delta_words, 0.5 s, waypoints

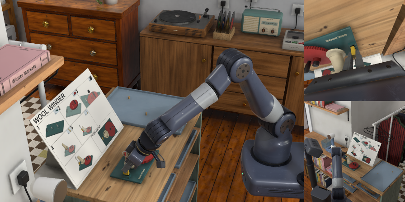R -101 986 1204, -51 84 19, -35 0 -94, 11. Base. Camera 1039, 0 51 86, 100 1 0

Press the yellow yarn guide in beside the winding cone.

R down 10 near 1 tipaway 0 close 11 B500500500
